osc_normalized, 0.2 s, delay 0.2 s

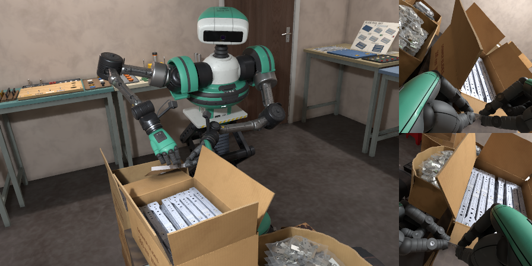R 447 -398 935, 1 29 -96, 100 -2 1, 0, tips 16 41 124, 16 52 126, 6 44 65, -9 41 58, -21 41 52. L 446 -361 923, 15 -97 -21, -98 -17 11, 0, tips 16 -43 124, 17 -52 126, 7 -45 63, -10 -43 56, -22 -42 51. Base. Camera 1391 -742 1483, -83 38 -40, 44 90 -5

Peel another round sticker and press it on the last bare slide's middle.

[-0.003, -0.021, 0.024, 0.000, 0.000, 0.000, 1.00, 0.000, 0.000, 0.000, 0.000, 0.000, 0.000, 0.000, 0.000, 0.000, 0.000, 0.000, 0.000, 0.000, 0.000, 0.000, 0.000, 0.000, 0.000, 0.000, 0.000, 0.000, 1.00, 0.000, 0.000, 0.000, 0.000, 0.000, 0.000, 0.000, 0.000, 0.000, 0.000, 0.000, 0.000, 0.000, 0.000, 0.000, 0.000, 0.000, 0.000]
